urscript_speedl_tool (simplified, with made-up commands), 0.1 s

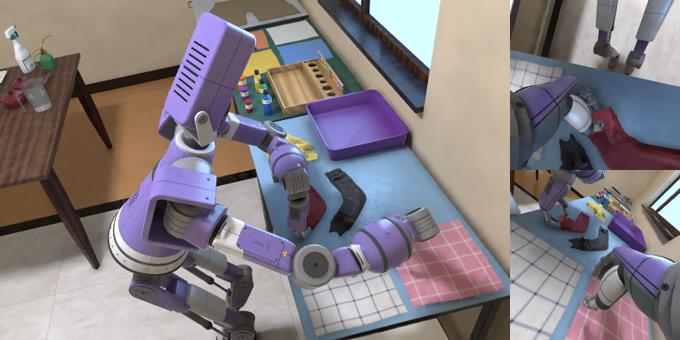R 257 1022 781, 0 100 0, -20 0 98, 48, tips 15 15 124, 21 78 126, 4 79 125, -12 79 122. L 16 1090 954, 32 80 51, 38 -60 70, 21, tips 15 -29 124, 21 -64 125, 4 -67 125, -12 -65 121. Base. Camera 1876, -9 66 75, 99 13 0

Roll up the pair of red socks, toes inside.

right: speedl(in_tool([0.000, 0.000, 0.000, 0.00, 0.00, 0.00]), a=5)
right: rq_move(127)
right: set_thumb([0.000, 0.000, 0.000])
right: set_index([0.000, 0.000, 0.000])
right: set_middle([0.000, 0.000, 0.000])
right: set_ring([0.000, 0.000, 0.000])
left: speedl(in_tool([0.001, 0.002, 0.008, -0.04, -0.02, 0.00]), a=5)
left: rq_move(207)
left: set_thumb([0.000, -0.043, -0.015])
left: set_index([0.000, 0.029, -0.005])
left: set_middle([0.000, 0.014, -0.003])
left: set_ring([0.000, 0.000, 0.000])
set_base([0.000, 0.000, 0.00])
